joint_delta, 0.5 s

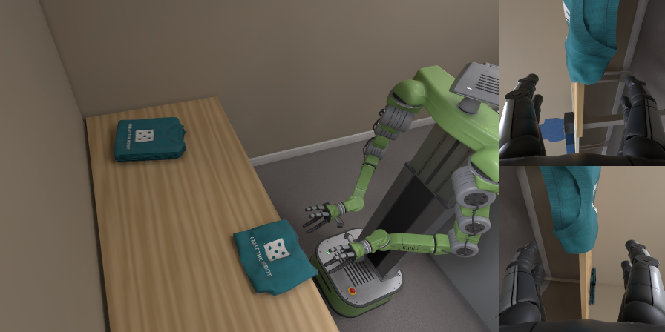R joints -41 -36 13 95 -84 -50 121, 440 -106 805, 99 -3 -15, 15 0 99, 126, tips 18 -74 147, 18 74 147, -18 74 147, -18 -75 147. L joints -36 -28 -2 103 -89 -41 119, 446 106 803, 99 -2 -15, -15 0 -99, 126, tips 18 74 147, 18 -74 147, -18 -74 147, -18 74 147. Torso joints 691. Base. Camera 1123 529 2100, -32 -59 -74, -92 38 8

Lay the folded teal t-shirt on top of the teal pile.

R513575439416349461675500t500500500i500499500m500499500 L506562459405328442707500r500500500 B500500500
